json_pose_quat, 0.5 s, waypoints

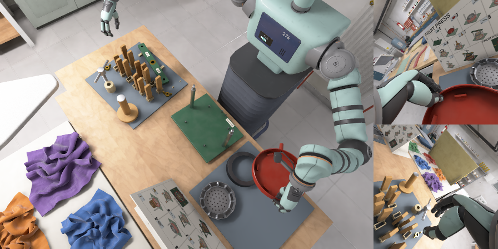R 554 -459 258, 0 0 -100, 94 34 0, 32, tips 13 17 105, 20 62 106, 5 62 105. L 520 419 221, -6 -3 -100, -82 -56 6, 0, tips 12 -35 104, 20 -43 105, 5 -45 104. Base. Camera 800 266 952, -28 -28 -92, -77 64 4
{"right": {"position": [0.554, -0.459, 0.258], "rotation": [0.001, 0.574, 0.819, -0.002], "gripper": 0.032, "thumb": [0.013, 0.017, 0.105], "index": [0.020, 0.062, 0.106], "middle": [0.005, 0.062, 0.105]}, "left": {"position": [0.520, 0.419, 0.221], "rotation": [0.027, 0.884, -0.467, -0.017], "gripper": 0.000, "thumb": [0.012, -0.035, 0.104], "index": [0.020, -0.043, 0.105], "middle": [0.005, -0.045, 0.104]}, "base": [0.000, 0.000, 0.000]}

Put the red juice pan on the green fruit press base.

{"right": {"position": [0.554, -0.460, 0.258], "index": [0.020, 0.062, 0.105]}, "left": {"position": [0.514, 0.253, 0.292], "rotation": [0.028, 0.809, -0.587, -0.021], "thumb": [0.020, -0.073, 0.076], "index": [0.014, -0.022, 0.094], "middle": [0.003, -0.026, 0.092]}}
